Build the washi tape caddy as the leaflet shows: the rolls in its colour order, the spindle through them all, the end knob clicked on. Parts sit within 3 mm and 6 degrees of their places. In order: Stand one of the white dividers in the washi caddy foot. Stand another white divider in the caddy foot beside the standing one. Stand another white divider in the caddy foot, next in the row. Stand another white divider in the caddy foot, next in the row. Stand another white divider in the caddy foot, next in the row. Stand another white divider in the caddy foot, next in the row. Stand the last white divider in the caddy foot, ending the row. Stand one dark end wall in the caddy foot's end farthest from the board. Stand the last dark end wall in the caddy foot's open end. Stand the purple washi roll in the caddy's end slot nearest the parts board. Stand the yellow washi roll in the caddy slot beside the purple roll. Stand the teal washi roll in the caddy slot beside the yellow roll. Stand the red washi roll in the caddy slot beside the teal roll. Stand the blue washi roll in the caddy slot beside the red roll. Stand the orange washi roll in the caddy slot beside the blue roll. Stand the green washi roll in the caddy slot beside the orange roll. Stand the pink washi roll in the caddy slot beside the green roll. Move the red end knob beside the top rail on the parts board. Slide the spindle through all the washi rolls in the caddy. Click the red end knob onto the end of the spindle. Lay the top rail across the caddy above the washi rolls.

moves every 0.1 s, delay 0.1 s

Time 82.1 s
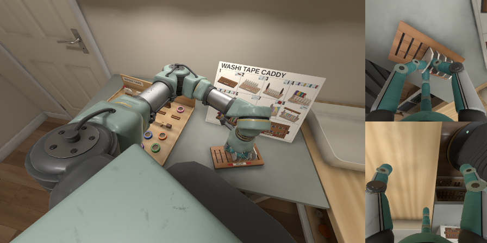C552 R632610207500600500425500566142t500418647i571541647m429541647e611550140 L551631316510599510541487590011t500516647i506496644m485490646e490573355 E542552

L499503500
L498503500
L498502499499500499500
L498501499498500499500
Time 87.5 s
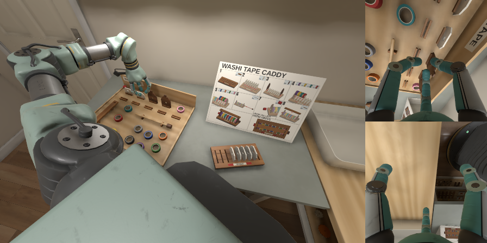C552 R633610207500600500425500566142t500418647i571541647m429541647e612550140 L442621400505600506450497586022t500519647i517491646m484491646e399554339 E542552

L480524528500493500500
L490523513
L495514505
L498504501501499501500
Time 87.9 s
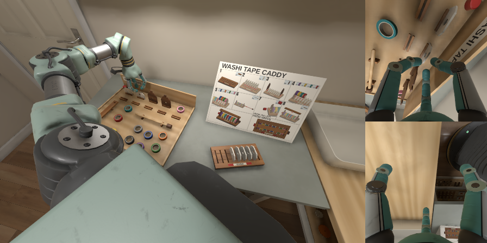C552 R633610207500600500425500566142t500418647i571541647m429541647e612550140 L434627412504600506442498581022t500519647i517491646m484491646e405558343 E542552

hold
hold
hold
L501510498e503501503
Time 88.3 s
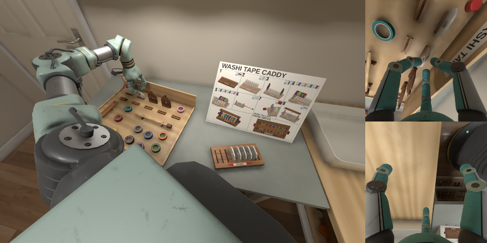C552 R633610207500600500425500566142t500418647i571541647m429541647e612550140 L433628412503600506441497581022t500519647i517491646m484491646e406559344 E542552

L501520498e505503504
L501520498
L500512498501499500500
hold
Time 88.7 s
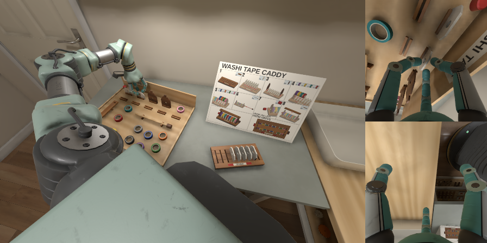C552 R633610207500600500425500566142t500418647i571541647m429541647e612550140 L434633412503600506441497581022t500519647i517491646m484491646e406559344 E542552

hold
L500498499500500500500
L500498499
hold
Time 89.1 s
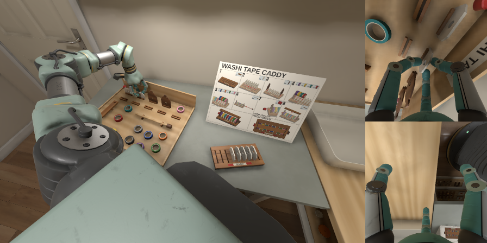C552 R633610207500600500425500566142t500418647i571541647m429541647e612550140 L434634412503600507441496580022t500519647i517491646m484491646e406559344 E542552

hold
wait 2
L501498498
hold
hold
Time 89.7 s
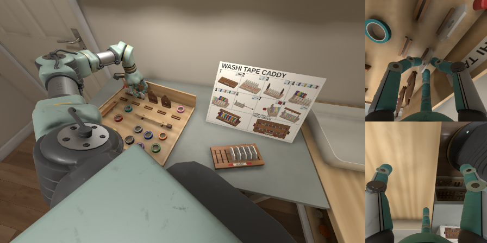C552 R633610207500600500425500566142t500418647i571541647m429541647e612550140 L434634412503600507441496580022t500519647i517491646m484491646e406559344 E542552

hold
Lt500496499i495503500m503502500
Lt500496500i493504499
Lt500497500i493504498
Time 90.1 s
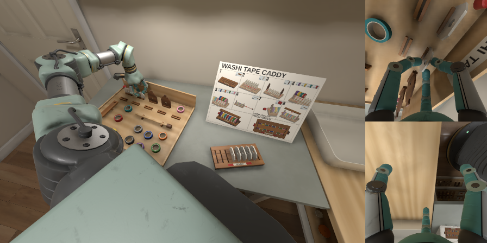C552 R633610207500600500425500566142t500418647i571541647m429541647e612550140 L434634412503600507441496580020t500518647i516491646m484491646e406559344 E542552

Li492504497
Li492504497
Li492504497
Li492504496m501499500
